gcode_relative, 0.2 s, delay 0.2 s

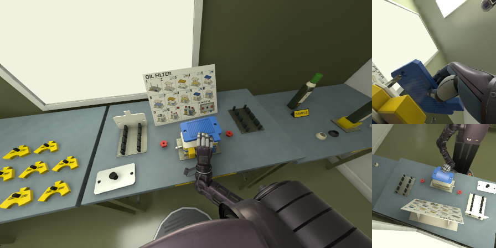R 387 -192 159, 91 -40 11, -7 12 99, 8, tips 11 29 104, 18 49 105, 3 49 105, -10 49 102, -22 44 90. Base. Head -20 50. Camera 122 -29 601, 60 -22 -77, -34 -94 0

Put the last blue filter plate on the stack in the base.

G91 G1 X0.2 Y-0.4 Z-5.8 A1.1 B0.4 C-0.6 S0.0
